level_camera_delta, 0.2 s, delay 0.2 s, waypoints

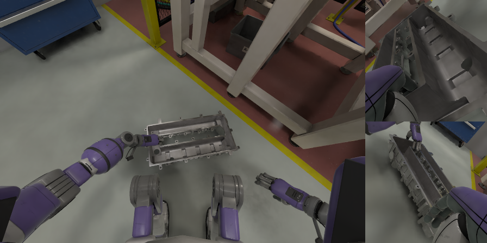R 364 610 -79, 0 100 0, -72 0 69, 71, tips 15 4 124, 21 90 126, 4 90 125, -12 91 122. L -171 768 142, -3 100 1, -96 -2 -27, 61, tips 10 -11 124, 21 -89 128, 5 -85 126, -11 -87 122. Base. Head 0 69. Camera 858, 0 93 36, 100 0 0

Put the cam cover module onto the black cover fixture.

R500500500500501500499t500500500i500500500m500500500r500501500 L496497502500496497486t519455486i497515501m499520495r499504500 B509543519
